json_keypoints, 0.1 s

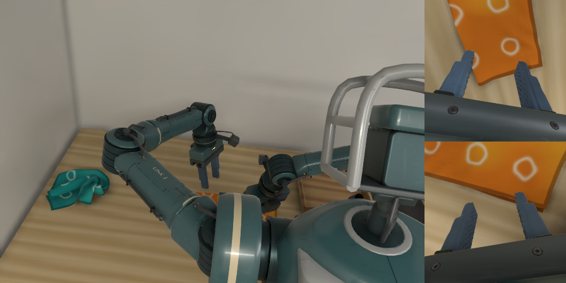R 406 130 884, 27 16 -95, 48 -88 -1, 49. L 497 263 907, -12 -20 -97, -89 46 1, 52. Base. Camera -428 264 1675, 82 0 -57, 6 -99 8
{"right": {"points": [373.4, 110.4, 997.5, 389.1, 159.8, 884.0, 422.2, 99.8, 883.1]}, "left": {"points": [510.8, 286.9, 1023.5, 464.9, 279.8, 907.2, 528.4, 246.9, 906.2]}, "base": [0.0, 0.0, 0.000]}

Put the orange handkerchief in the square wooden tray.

{"right": {"points": [377.2, 125.8, 993.2, 396.8, 173.0, 879.3, 423.8, 110.0, 878.5]}, "left": {"points": [520.9, 271.6, 1016.6, 473.9, 271.6, 900.5, 531.4, 229.2, 899.2]}}
